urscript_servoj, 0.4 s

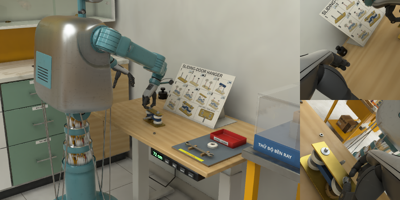R joints 70 0 -93 47 95 -99 -141, 414 -62 68, 0 0 -100, -98 -17 0, 8, tips 18 30 106, 19 63 107, 7 44 67. L joints 12 37 -23 127 27 -76 19, 418 199 143, 0 0 -100, -93 36 0, 96, tips 15 12 123, 21 -106 124, 4 -106 125. Torso joints 322. Base. Camera -779 -1623 749, 58 76 -31, 79 -61 0
servoj([1.2219, 0.0037, -1.6169, 0.8271, 1.6562, -1.7346, -2.4619]) # right
rq_move(233) # right
set_thumb([0.018, 0.030, 0.106]) # right
set_index([0.019, 0.063, 0.107]) # right
set_middle([0.007, 0.044, 0.067]) # right
servoj([0.2144, 0.6443, -0.4041, 2.2184, 0.4673, -1.3340, 0.3372]) # left
rq_move(0) # left
set_thumb([0.015, 0.012, 0.123]) # left
set_index([0.021, -0.106, 0.124]) # left
set_middle([0.004, -0.106, 0.125]) # left
set_torso([0.322])
set_base([0.000, 0.000, 0.0000])

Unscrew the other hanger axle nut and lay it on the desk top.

servoj([1.1627, 0.1930, -1.4857, 0.9965, 1.7558, -1.5094, -1.9637]) # right
rq_move(234) # right
set_thumb([0.017, 0.031, 0.106]) # right
set_index([0.018, 0.063, 0.107]) # right
set_middle([0.007, 0.044, 0.073]) # right
servoj([0.2127, 0.6445, -0.4040, 2.2169, 0.4669, -1.3313, 0.3365]) # left
